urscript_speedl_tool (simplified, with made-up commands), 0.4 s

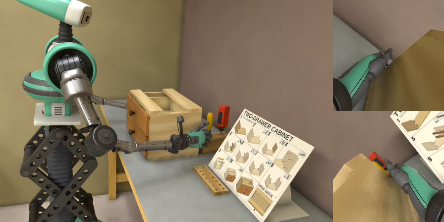R 167 528 1397, 1 14 99, 100 0 -1, 0, tips 64 96 79, 23 81 105, 4 85 111, -13 79 106, -31 69 91. L 54 569 1717, 62 15 -77, -78 0 -63, 0, tips 64 -96 80, 23 -81 105, 5 -84 111, -14 -78 106, -31 -69 91. Base. Camera 646, 2 30 95, 100 -5 0

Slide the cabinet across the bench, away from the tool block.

right: speedl(in_tool([0.001, -0.005, 0.014, 0.00, 0.00, 0.00]), a=5)
right: rq_move(255)
right: set_thumb([0.000, 0.000, 0.000])
right: set_index([0.000, 0.000, 0.000])
right: set_middle([0.000, 0.000, 0.000])
right: set_ring([0.000, 0.000, 0.000])
right: set_little([0.000, 0.000, 0.000])
left: speedl(in_tool([0.003, 0.005, 0.012, 0.00, 0.00, 0.00]), a=5)
left: rq_move(255)
left: set_thumb([0.000, 0.000, 0.000])
left: set_index([0.000, 0.000, 0.000])
left: set_middle([0.000, 0.000, 0.000])
left: set_ring([0.000, 0.000, 0.000])
left: set_little([-0.003, 0.003, 0.002])
set_base([0.000, 0.000, 0.000])
